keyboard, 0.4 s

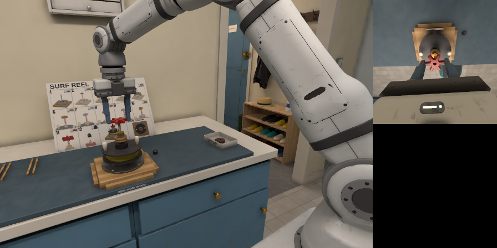R -211 189 634, 0 100 0, 86 0 51, 49. Camera 381, 0 31 95, 100 1 0

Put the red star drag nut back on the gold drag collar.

> f10 x10
